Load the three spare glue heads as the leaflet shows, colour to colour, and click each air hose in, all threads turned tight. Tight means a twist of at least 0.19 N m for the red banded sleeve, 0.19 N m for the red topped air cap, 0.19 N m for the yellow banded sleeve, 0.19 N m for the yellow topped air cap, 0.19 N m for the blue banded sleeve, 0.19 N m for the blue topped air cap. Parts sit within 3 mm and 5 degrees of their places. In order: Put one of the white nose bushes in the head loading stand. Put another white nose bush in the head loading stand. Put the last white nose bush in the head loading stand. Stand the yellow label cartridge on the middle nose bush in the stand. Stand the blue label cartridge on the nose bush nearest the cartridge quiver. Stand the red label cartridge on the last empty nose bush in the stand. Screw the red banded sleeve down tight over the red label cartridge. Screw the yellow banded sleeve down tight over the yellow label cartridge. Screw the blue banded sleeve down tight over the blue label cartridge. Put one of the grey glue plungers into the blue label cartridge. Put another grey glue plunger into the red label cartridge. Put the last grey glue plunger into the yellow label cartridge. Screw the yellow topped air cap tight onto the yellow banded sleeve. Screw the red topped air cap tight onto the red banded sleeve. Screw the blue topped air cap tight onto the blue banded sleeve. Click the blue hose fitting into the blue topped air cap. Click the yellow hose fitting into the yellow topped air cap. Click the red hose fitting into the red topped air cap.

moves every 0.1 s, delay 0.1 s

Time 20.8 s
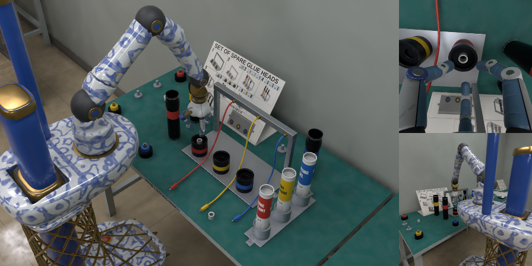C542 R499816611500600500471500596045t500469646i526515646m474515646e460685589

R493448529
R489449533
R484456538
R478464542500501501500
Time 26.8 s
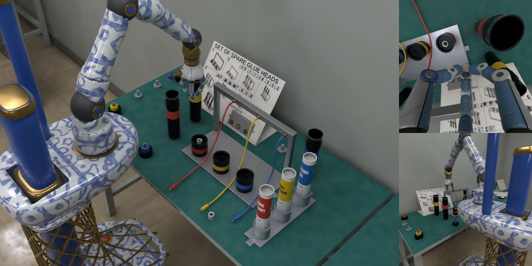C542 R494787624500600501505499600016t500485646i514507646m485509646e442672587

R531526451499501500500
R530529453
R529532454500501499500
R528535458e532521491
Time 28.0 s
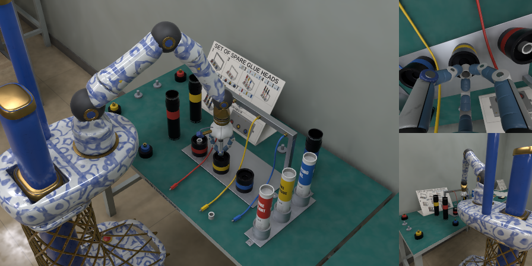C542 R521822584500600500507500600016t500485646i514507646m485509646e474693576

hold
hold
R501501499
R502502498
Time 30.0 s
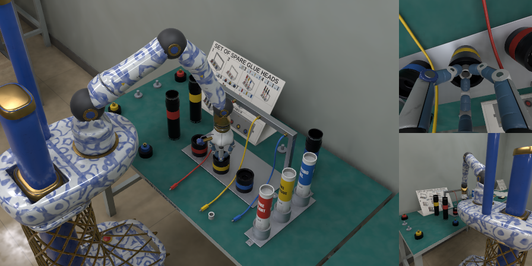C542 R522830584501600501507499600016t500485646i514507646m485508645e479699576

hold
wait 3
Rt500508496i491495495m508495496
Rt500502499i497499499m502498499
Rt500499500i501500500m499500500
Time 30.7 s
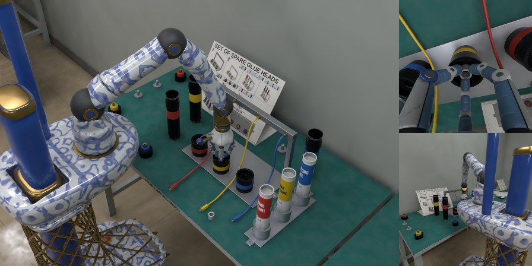C542 R522830584501600500507500600016t500485646i514507646m485508646e478698576

Rt500499500i501501500m499501500
Rt500498500i502501500m498501500
Rt500498500i503502500m498502500
Rt500494499i506504500m495503500
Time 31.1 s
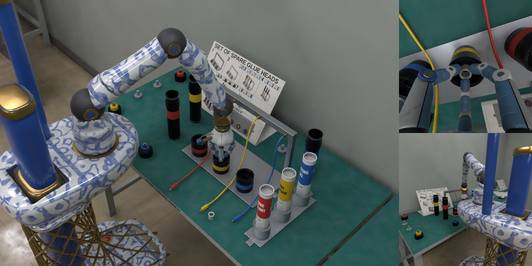C542 R522830584501600500507500600019t500483647i515508646m484509645e478698576

Rt500493500i507505501m493505501
R500500500t500492500i507505501m492505501
Rt500492502i507506502m491506503
R500499500t500491502i508506502m491507503
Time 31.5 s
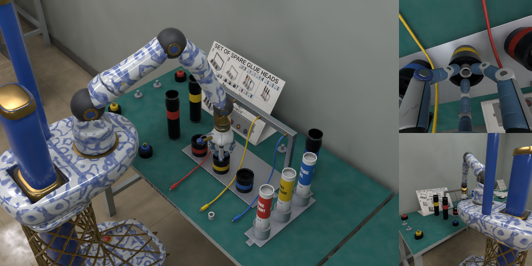C542 R522830584501600501507499600024t500480645i517509645m482510644e478698576

R500496500t500494502i505504502m496503503
R500491500t500499501i499500500m500500501
R499489499t500506498i491495497m507495497
R499489499t500511496i485491494m514492494
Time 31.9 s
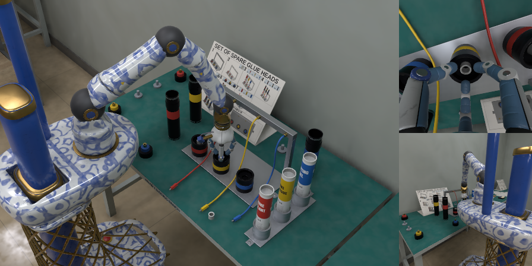C542 R522827584501600500507500600031t500476646i520512646m479512646e477697576

R500493500t500509497
Rt500495503i507504503m495503503
hold
hold
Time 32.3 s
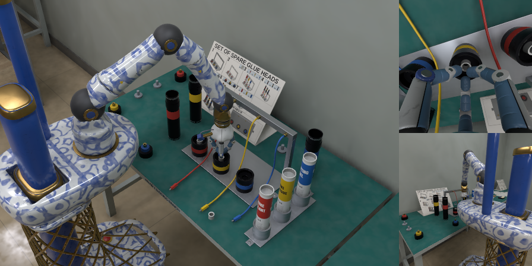C542 R522825584501600500507500600016t500482645i512507643m487508644e476694576

R499498494t500495501i506504502m494503502
R498496487500498501500t500492500i508505501m492505501
R496495475500495501500t500492500
R494496465500492500500
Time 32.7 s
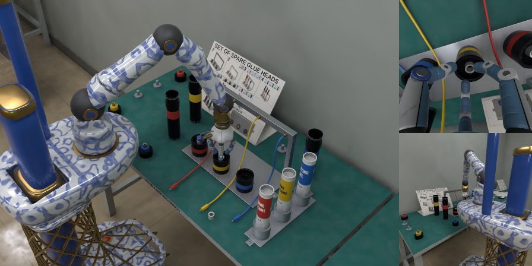C542 R521824580500600500505500600038t500473647i523514647m477513647e476694574

R492500453500489500500i503501500
R490506446500486500500
R490511444500483500500
R489515444500482501500
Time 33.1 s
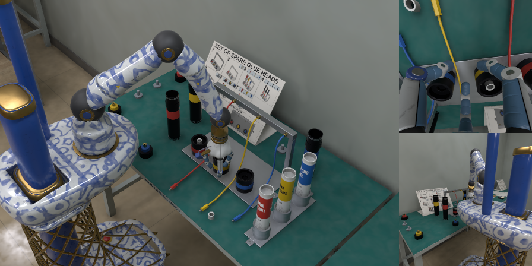C542 R518825559500600500487500599046t500469647i527515647m474515647e477691560

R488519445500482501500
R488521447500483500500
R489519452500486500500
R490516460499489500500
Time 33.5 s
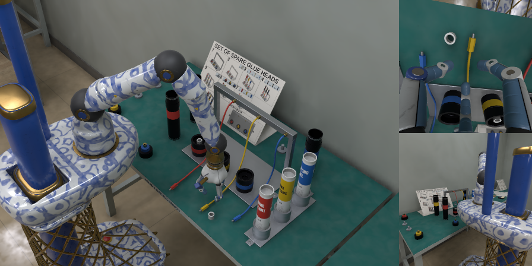C542 R514833536499600501462499592046t500469647i527515647m474516647e480696541

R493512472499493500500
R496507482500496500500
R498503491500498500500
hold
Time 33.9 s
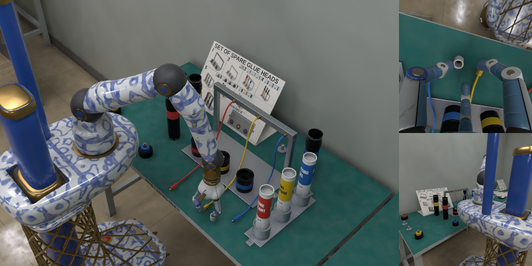C542 R511838525499600500453499588046t500469647i527515647m474516647e480700530

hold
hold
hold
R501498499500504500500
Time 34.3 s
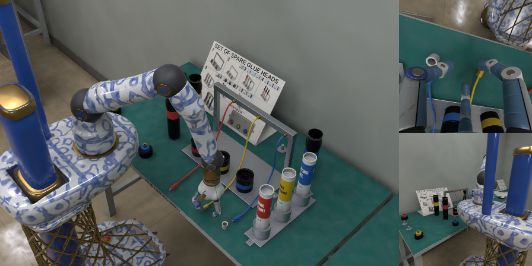C542 R512838525499600500453500588046t500469647i527515647m474516647e479700530

R502496498500510500500
R505495496500518500500
R507495494499525500500
R509497493499532500500e504501510
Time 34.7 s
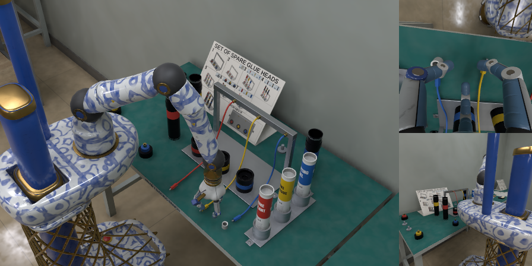C542 R513836523499600500471500596046t500469647i527515647m474516647e479699530

R510499491500537499500e506504510
R512501490500539499500e507507509
R512502490499539500500e507508508
R511503490499540500500e507510508
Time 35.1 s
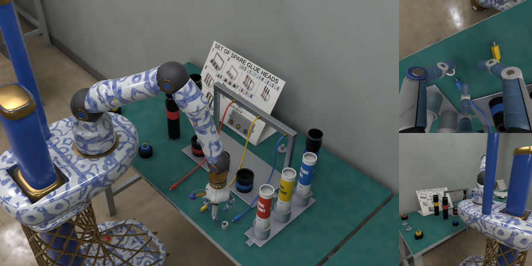C542 R517836520500600500517500598046t500469647i527515647m474516647e481701534

R510503491500539500500e507510508
R509503492500535499500
R507502494499529499500
R504502496499521500500
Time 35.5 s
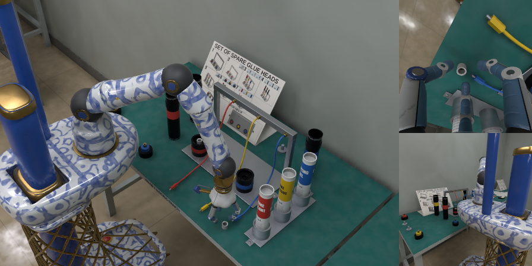C542 R522837516500600500571500570046t500469647i527515647m474516647e484705537

R502501498500514500500
hold
hold
R500500500500500500500
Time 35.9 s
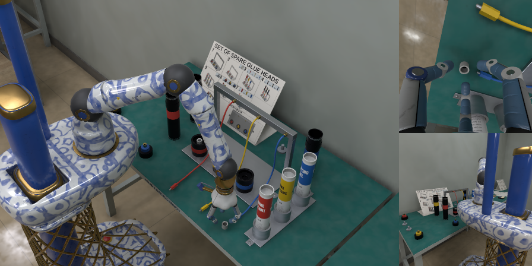C542 R523838515500600500582500557046t500469647i527515647m474516647e485706539

hold
Rt500503500i497499500m503498500
R502502499t500505500i495497500m505497500
R503506497t500505500
R504511496t500505500i495497500m505497500
R504514496t500505500i495497500m505497500
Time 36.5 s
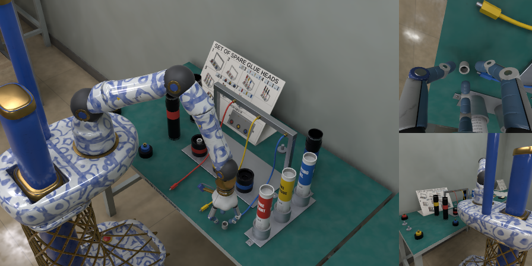C542 R523839515500600500583500556037t500473647i523513647m477513647e486708539

R503512498t500505500i495497500m505497500
R501509499t500505500i495497500m505497500
Rt500505500i495497500m505497500
R500501500t500505500i495497500m505497500
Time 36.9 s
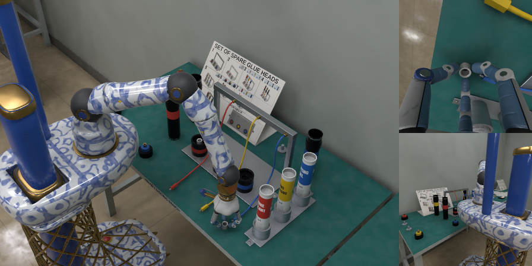C542 R525844514500600500583500556025t500479647i518510647m483510647e488713537

Rt500505500i495497500m506497500
Rt500502499i497498498m504498498
Rt500506497i492496495m509495495
Rt500510495i487493492m513492491
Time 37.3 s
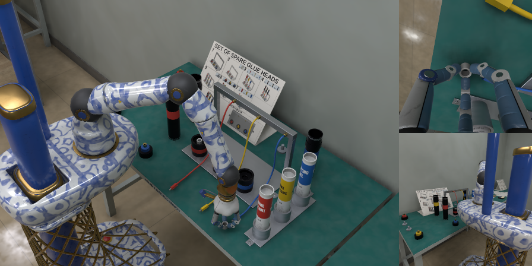C542 R525844514500600500583500556018t500482647i515508648m486509648e488713537

Rt500511494i485492492m514491491
R501496501
R502490503m513492493
R504482510500501500500i486493493
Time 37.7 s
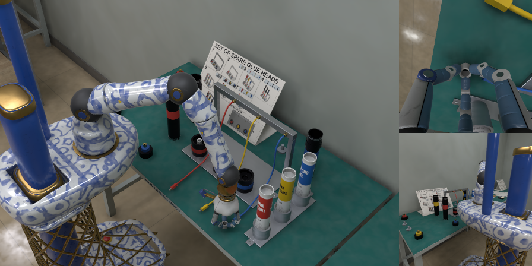C542 R525844514500600500583500556016t500483646i514508646m487508646e488712537

R508475518500503500500t500510496
R512471529500505500500
R517469538500506500500
R520470544500508500500
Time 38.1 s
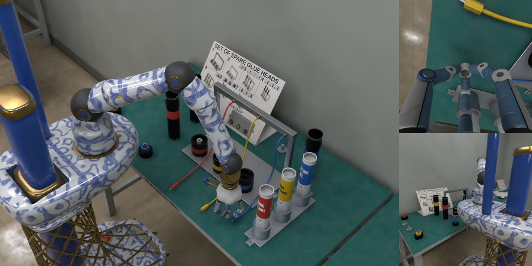C542 R528834521500600500585500553016t500483646i514508646m487508646e486705545

R521473548500510500500
R522480550500512501500
R521487550500513501500
R520495546500513500500
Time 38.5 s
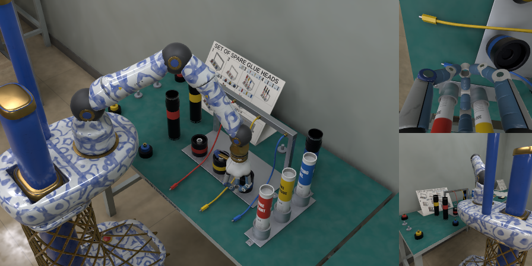C542 R536823542500600500592500540016t500483646i514508646m487508646e483701561

R517500539500511500500e501512528
R512503527500508500500e501511520
R507504518500505500500e501508512
R503502508e500504505
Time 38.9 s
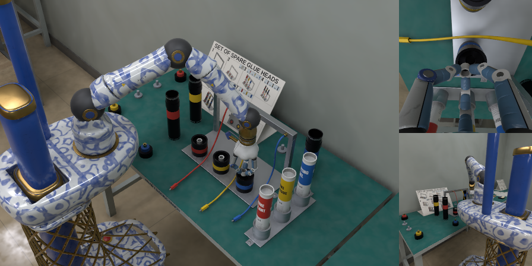C542 R543822559500600499597501525016t500483646i514508646m487508646e484705573

R501500502501500499500e500500501
Re500499499
hold
hold
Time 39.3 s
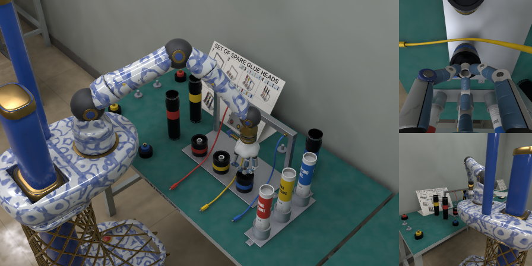C542 R544822561500600500597500523016t500483646i514508646m487508646e484706574

R502501499
R502503498
R502504498
R501505499
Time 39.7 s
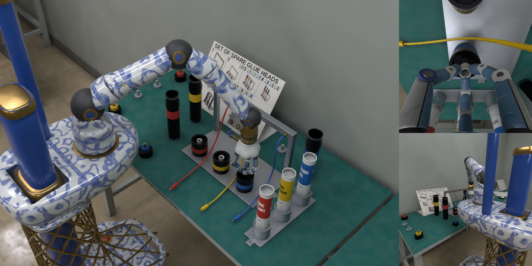C542 R544823561500600500597500523016t500483646i514508646m487508646e484707573

R500506500t500511495m512491493
R499506500
R499505500
R500505500
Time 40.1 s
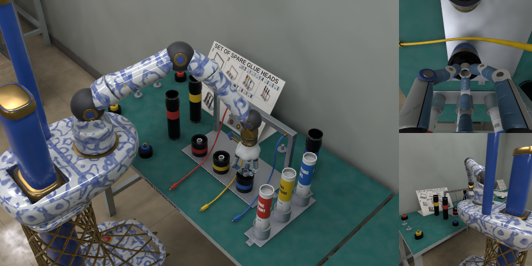C542 R544826560500600500597500523016t500483646i514508646m487508647e485709573

R500505500
R500506499
R500506499
R500506500
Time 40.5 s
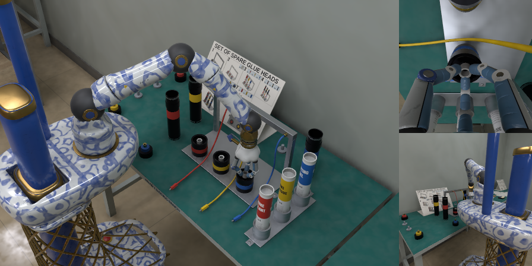C542 R544828560500600500597500523016t500483646i514508646m487507647e486710573

R500505501
R500505500
R500505500
R500500500
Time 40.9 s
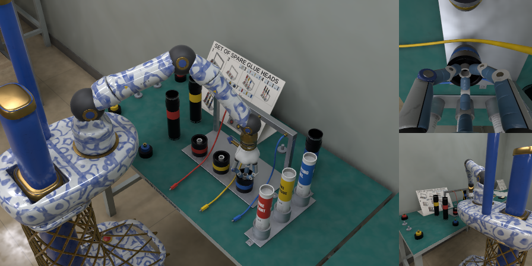C542 R544830560500600500597500523016t500483646i514507646m487507646e486712573

hold
hold
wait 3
Rt500509495i489494494m511493494
Rt500504498i495497498m505497498
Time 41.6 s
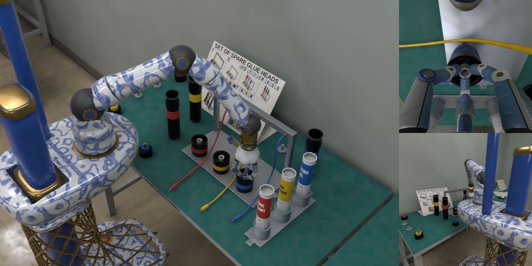C542 R544830560500600500597500523016t500483646i514508646m487507646e486712573

Rt500499500i501500500m499500500
R500499500t500499500i501501500m499501500
Rt500499500i502501500m498501500
Rt500499500i502502500m498501500
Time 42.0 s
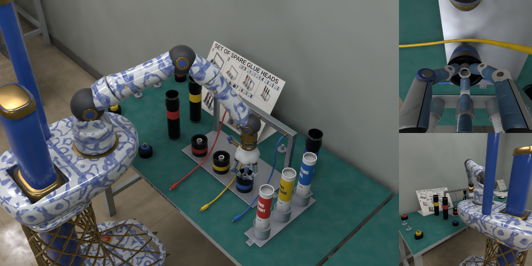C542 R544830560500600500597500523019t500481647i515508646m486507647e486711573

Rt500496500i504503500m495503500
Rt500495500i506504500m493505500
Rt500494500i506505501m492505501
Rt500494500i507505501m492506501
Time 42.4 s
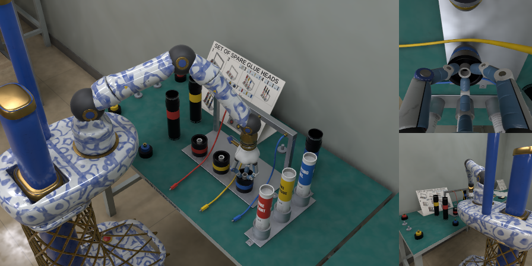C542 R544830560500600500597500523022t500479646i516509645m484508645e486711573

Rt500494501i507505502m492506502
R500498500t500494501i507505502m492506502
R500493500t500496502i504503502m495503502
R500489500t500502500i497498500m503499500
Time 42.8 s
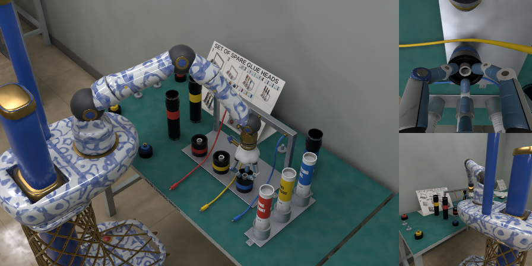C542 R544829560500600500597500523028t500477645i519511645m482510645e486711573

R500488500t500509497i488493495m512493495
R500491500t500511496i486491494m515492494
Rt500499502i503502502m497502502
Rt500495503
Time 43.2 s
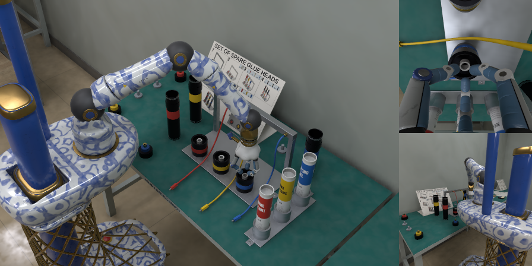C542 R544825560500600500597500523015t500482644i512507643m488507642e485708573

hold
hold
R500495500t500494500i507504500m493503500
R500489500t500488500i511506500m489506500
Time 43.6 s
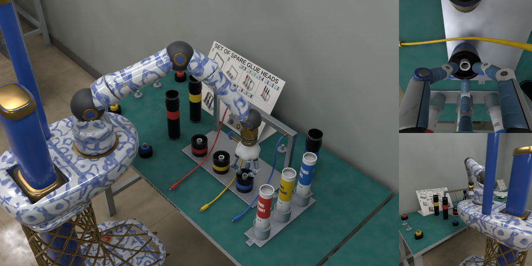C542 R544825560500600500597500523029t500477647i519511647m481512647e485708573

R500479500t500484500i514508500m486508500
R500469500t500482500i516509500m484509500
R499459501t500487500i513507500m488507500
R499451502500501500500t500492500
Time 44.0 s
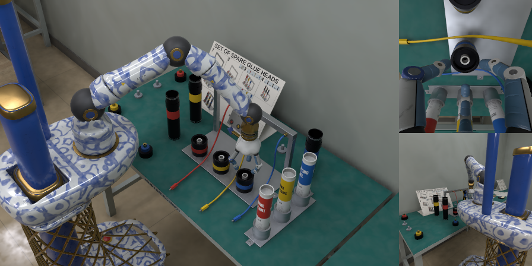C542 R544816560500600500597500523061t500461647i533519647m467519647e482702573

R498447503500502501500
R497447504500502501500
R496453504499502501500
R496460505499502501500
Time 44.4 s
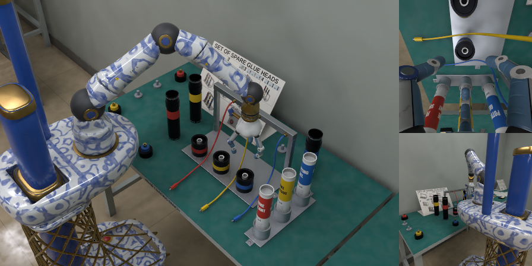C542 R544794562501600500598499521077t500453647i541523647m460523647e474691573

R497471504500502501500
R498482503
R499491501
hold
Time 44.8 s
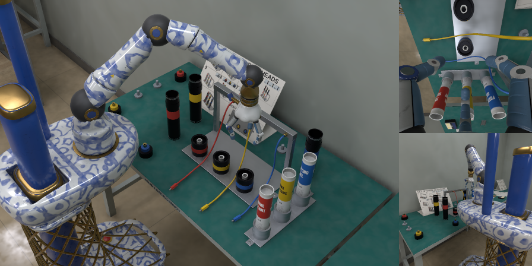C542 R542781563500600500598500519077t500453647i541523647m460523647e469685573

hold
hold
B500498500
B500492500
B500483500
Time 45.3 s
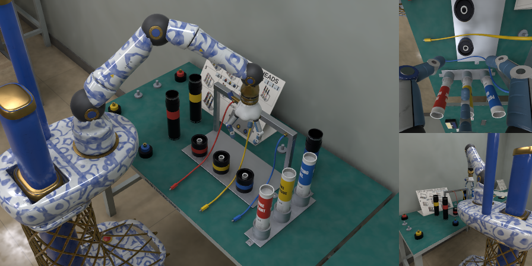C542 R542780563500600500598500519077t500453647i541523647m460523647e469685573

B500473500
R501500499 B500464500
B500457500
B500451500
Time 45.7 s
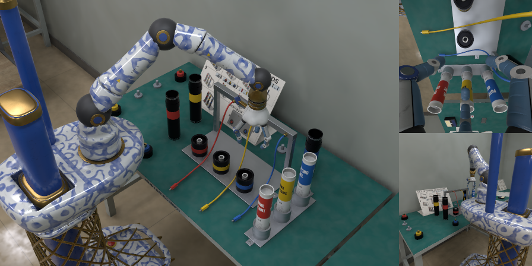C542 R549780555500600500598500519077t500453647i541523647m460523647e476685565

B499449500
B499449500
B500451500
B500456500
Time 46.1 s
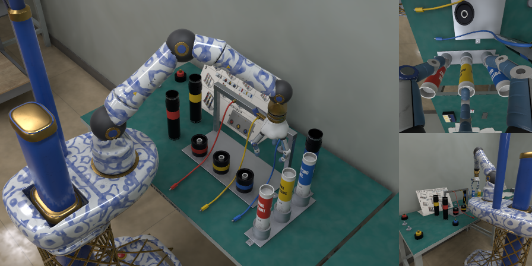C542 R564780539500600500598500519077t500453647i541523647m460523647e490685550

B500462500
B500470500
B500480500
hold
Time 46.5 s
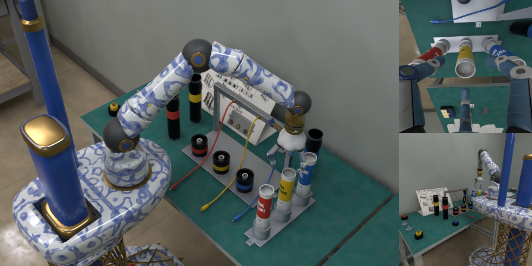C542 R575780527500600500598500519077t500453647i541523647m460523647e501685538

hold
hold
hold
hold
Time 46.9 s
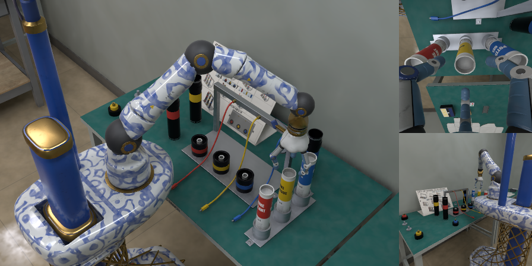C542 R576780526500600500598500519077t500453647i541523647m460523647e503685536

hold
R499501500
R500503500
R500504500500501500500
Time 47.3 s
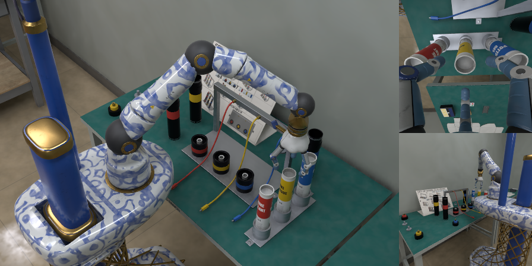C542 R576781526500600500598500519077t500453647i541523647m460523647e503685536

R499504500
hold
hold
R500500500
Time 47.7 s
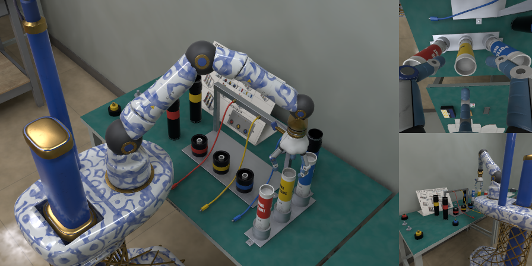C542 R576782526500600500598500518077t500453647i541523647m460523647e503685536

hold
R500501500t500503500i497499500m502499500
R500504500t500505500i496498500m504498500
R500508500t500505500i496498500
R500515499t500505500i495497500m504497500
R501522499t500505500i495497500m504497500
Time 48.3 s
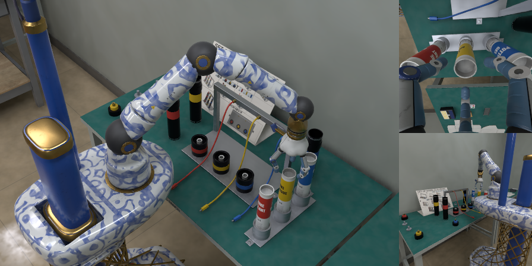C542 R576785526500600500598501518070t500458647i537522647m463521647e504686536

R501525500500500499500t500505500i495497500m504497500
R500523500t500505500i495497500m505498500
R499517500t500506500i495497500m505498500
R500512500t500506500i495497500m505498500
